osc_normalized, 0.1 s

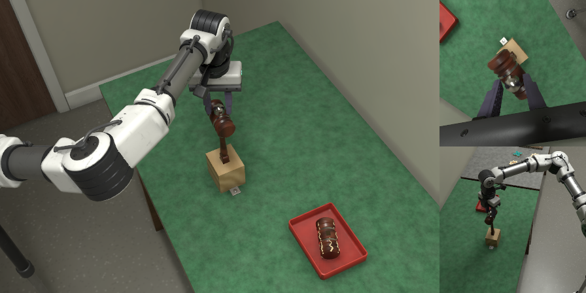R 755 14 263, 0 0 -100, -93 37 0, 34. Camera 557 -844 1189, 14 62 -77, 95 -30 -8

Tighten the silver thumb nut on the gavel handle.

[0.000, 0.000, 0.059, 0.000, 0.000, 0.000, -0.27]
